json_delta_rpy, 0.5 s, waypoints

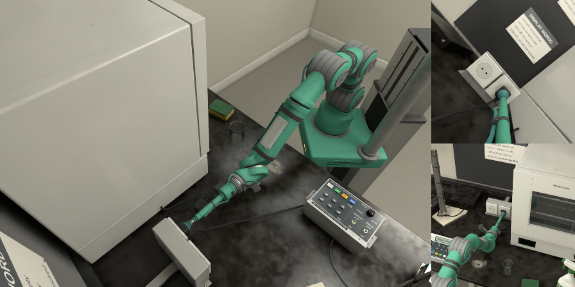R 668 583 73, 71 71 0, 36 -36 86, 0. Camera 563 885 853, 2 -63 -78, -100 -3 0

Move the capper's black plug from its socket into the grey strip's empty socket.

{"arm": {"position": {"x": -0.4, "y": -0.9, "z": -2.0}, "rotation": {"roll": -0.1, "pitch": -0.2, "yaw": 0.2}, "grip": 1.00}}
